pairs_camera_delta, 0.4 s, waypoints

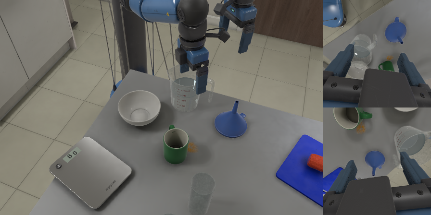R 91 -86 892, 7 68 73, -40 -66 64, 94. L 223 -212 944, -2 69 72, 46 65 -61, 94. Camera 1760, 0 -66 -75

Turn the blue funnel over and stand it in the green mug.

R: position x=+0 y=+6 z=+7 | L: position x=+0 y=+7 z=+7
